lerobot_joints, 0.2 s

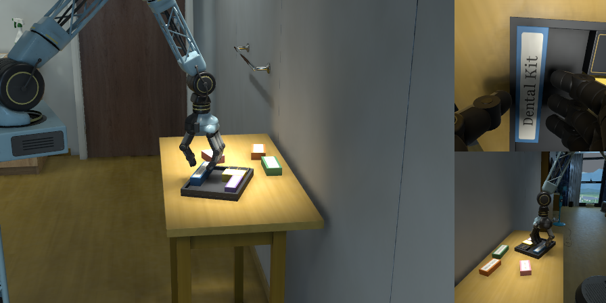R joints -13 43 -8 113 13 25 34, 658 61 72, 0 0 -100, 77 -64 0, 42, tips 0 -34 176, 30 32 179, 0 31 178, -30 32 179. Torso joints 570. Camera -148 -1823 780, 41 86 -31, 90 -43 0
{"j1.pos": -12.7, "j2.pos": 42.7, "j3.pos": -8.5, "j4.pos": 112.9, "j5.pos": 13.0, "j6.pos": 25.2, "j7.pos": 34.2, "grip.pos": 28, "thumb_x.pos": 0.0, "thumb_y.pos": -34.1, "thumb_z.pos": 176.1, "index_x.pos": 30.3, "index_y.pos": 31.7, "index_z.pos": 178.7, "middle_x.pos": 0.0, "middle_y.pos": 31.1, "middle_z.pos": 178.2, "ring_x.pos": -30.3, "ring_y.pos": 31.7, "ring_z.pos": 178.5, "t1.pos": 569.7}

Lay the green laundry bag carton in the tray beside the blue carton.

{"j1.pos": -12.7, "j2.pos": 41.9, "j3.pos": -8.7, "j4.pos": 111.7, "j5.pos": 12.4, "j6.pos": 27.1, "j7.pos": 33.7, "grip.pos": 34, "thumb_x.pos": 0.0, "thumb_y.pos": -40.1, "thumb_z.pos": 176.1, "index_x.pos": 30.3, "index_y.pos": 37.7, "index_z.pos": 178.7, "middle_x.pos": 0.0, "middle_y.pos": 38.1, "middle_z.pos": 178.2, "ring_x.pos": -30.3, "ring_y.pos": 37.7, "ring_z.pos": 178.5, "t1.pos": 569.5}
